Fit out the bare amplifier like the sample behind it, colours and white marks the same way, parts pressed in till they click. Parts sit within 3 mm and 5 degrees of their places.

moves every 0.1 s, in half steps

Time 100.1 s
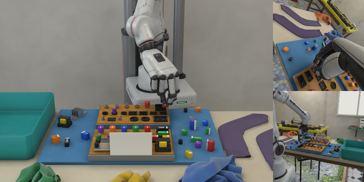C522 R523647599502600501549500413008t522552676i533582678m509580677r486559582l469558574e519544719

R464500495498554504500r499502498l500501498
R468500495500548504500
R472504495500544504500
R476508495498538504500
R482514497498528502500
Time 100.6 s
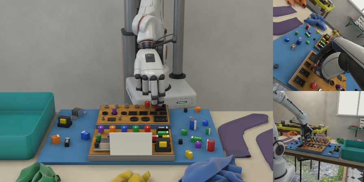C522 R514648598501600500505500400008t522552676i533582678m509580677r486560580l469559572e520545725

R490518498500516502500
R496514500
hold
hold
hold
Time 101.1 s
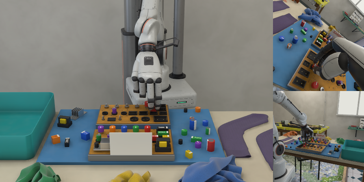C522 R513651597501600500498500400008t522552676i533582678m509580677r486560580l469559572e519545724

R498502500502488498500
R496506498504478496500
R498508498502484496500
R500508500
R500508502
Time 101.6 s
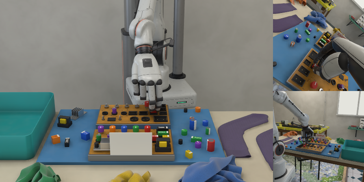C522 R513652597503600502509502400008t522552676i533582678m509580677r486560580l469559572e520544721

R498506500
hold
Rt500516495i499491497m500492497r500501499
hold
hold
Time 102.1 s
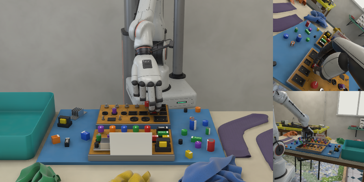C522 R513653597503600502509502400008t521552676i534581678m509580678r486561580l469559572e519544720

R500508502t501525490i497488495m499488494
R500518502t502528489i497486495m499487494
R500522502502500500500t502529489i497485495m499486494
R500524504
R500524504t503530489i498486495m498486494
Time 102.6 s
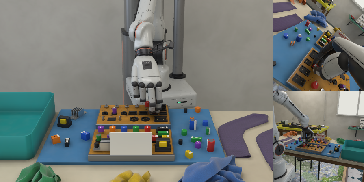C522 R513654597503600502508502400007t521552676i533580678m510579677r486561580l469559572e519544719

hold
hold
R500510504t501515495i498493498m500493497
R500500502t501500500i499500500m501500500
R500498502t500499500i499501500m501501500
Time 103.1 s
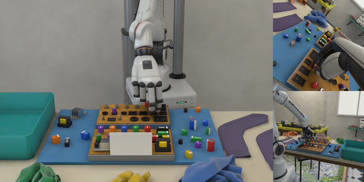C522 R513654597503600502509502400008t521551676i534581678m509580678r486561580l469559572e519544720

R500494502t500498500i500501500m500501500
R508478500500502500500t500498500i500501500m500501500
R520460495500504500500t500497499i500502499m500502499
R542468489498508502500t500494500i500507500m500508500r500497504l501497503
R560486484498512502500m500508500r500496505l501496505
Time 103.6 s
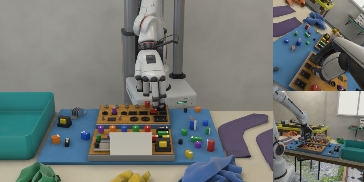C522 R518648596502600502505502400016t521547676i534585678m509584677r486560580l469559573e519545723

R569496482500514500500t500496501r500499507l501497508
R571498482500514500500r500499505
R575500481498514500500
R577500479498516500500r500500503l500500502
R587500477498518500500r500500503l500500503
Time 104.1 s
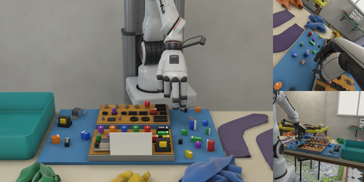C522 R538648591501600501491501400026t521543677i534590678m509590678r486557588l469556581e516544717

R595502475498518500500r500500503
R591514477498518500500r500500503l501500503
R579528479498516500500r500500503
R550536488500510500500
R520534495
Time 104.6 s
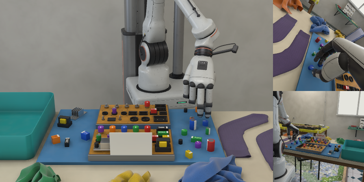C522 R560653585499600501476500403026t521543677i534590678m509590678r486558593l470555585e522544702

R504518500
R498504502498500498500
hold
hold
hold
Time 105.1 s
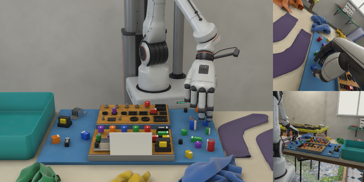C522 R560656585500600500476500403026t521543677i534590678m509590678r486558593l470556585e522544701

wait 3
R498498502
hold
hold
R498512502
R500526502
R500524502
R498514500
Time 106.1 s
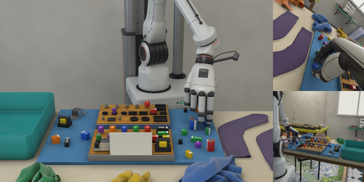C522 R560660585500600500476500403026t521543677i534590678m509590678r486558593l470556585e523544699

R498506500
hold
hold
R500500502t500503500i500497500m500498500
R498502502t500505500i500494500m500495500
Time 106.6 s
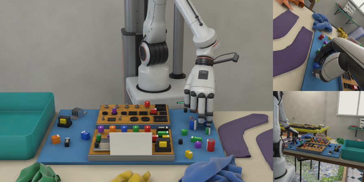C522 R560661585500600500476500403023t521544677i534588678m509589678r486558593l470556585e523545699

Rt500505500
Rt500505500i500494500m500495500
R500498500t500505500i500494500m500495500
Rt500500499i500499500m500495500
Rt501505498i499496498m500498499
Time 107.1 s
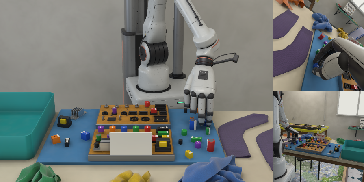C522 R560661585500600500476500403014t521547677i534583679m509582678r486558593l470556585e523545698

R498496502t502517495i498492497m499494497r500500497l500500497
R496472502500498500500t502524493i498489496m499492496r500500496l501500496
R490446504500494500500t502522493r500500496
R470434511500482500500t502521493i498487496m500491496r500500496l501501496
R451444520502470500500t502522492i497487495m500490495r500500496l501501496
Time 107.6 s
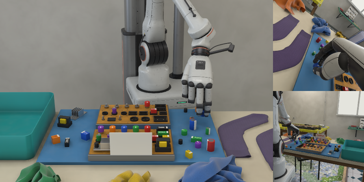C522 R556650587500600500485500401010t521551676i535582678m509582678r486557588l470556580e520544705

R443460522502466498500t503525491i497485495m500489495r500501496
R447480520500468498500t503528489i496484494m499487494r500501496l500501497
R451490518500470500500r500501496l500501497
R456496515500474500500r499501496l500501497
R458498515500476500500r499501497l500501497
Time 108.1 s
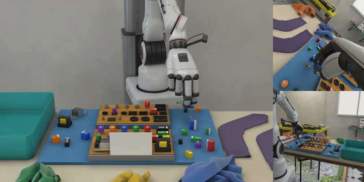C522 R543646591500600500514500401009t521552676i534582678m508582677r486558582l470558575e516544718

R458500515502476500500
R458500515500474500500t504527490r500502498l500501498
R458500515500474500500
R455500518500472502500
R453500518502470502500
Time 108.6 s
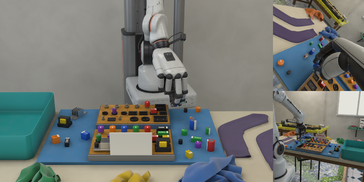C522 R531646596500600500539500408009t521552676i534582678m508582677r486560580l469559572e518544721

R449500520502468500500
R441500522502464500500
R433500524502460500500
R425500527500454500500
R421502529502450500500
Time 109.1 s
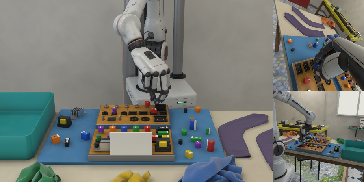C522 R513646602501600498571498429009t521552676i534582678m508582677r486560580l469559572e519544715

R421502531504450502500
R419502531504450502500
R417502531504450502500
R423504529506452502500
R429508526506456502500
